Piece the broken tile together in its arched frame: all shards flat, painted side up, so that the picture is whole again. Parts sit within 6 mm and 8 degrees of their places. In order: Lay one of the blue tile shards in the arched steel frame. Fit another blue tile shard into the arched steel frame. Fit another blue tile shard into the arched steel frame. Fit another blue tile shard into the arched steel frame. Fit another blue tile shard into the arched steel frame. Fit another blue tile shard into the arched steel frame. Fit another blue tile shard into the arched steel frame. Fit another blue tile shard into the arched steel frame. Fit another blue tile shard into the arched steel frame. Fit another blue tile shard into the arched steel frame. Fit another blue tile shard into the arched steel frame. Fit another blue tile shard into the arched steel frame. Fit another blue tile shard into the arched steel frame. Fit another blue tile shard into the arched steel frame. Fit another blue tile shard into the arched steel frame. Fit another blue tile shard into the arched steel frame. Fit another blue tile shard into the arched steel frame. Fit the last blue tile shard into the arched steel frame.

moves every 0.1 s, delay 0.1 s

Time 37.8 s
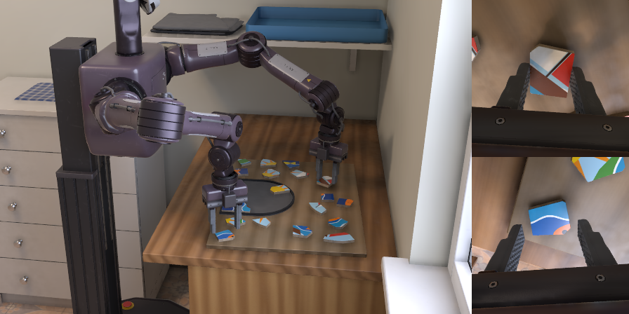C524 R490713619500600500594500534058e457613560 L568714700500600500581500442043e508618739

L465490481500507500500
L458491475500509500500
L455494473500510500500
L454497474500510501500
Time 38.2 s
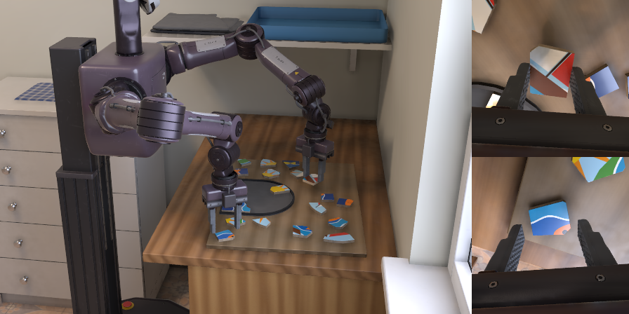C524 R490713619500600500594500534058e457613560 L554710692501600500574500433043e506613743

L455498474500510501500e499494495
L455499473500510500500e500495491
L454500473500510500500e501499488
L455500474500509501500e501500486
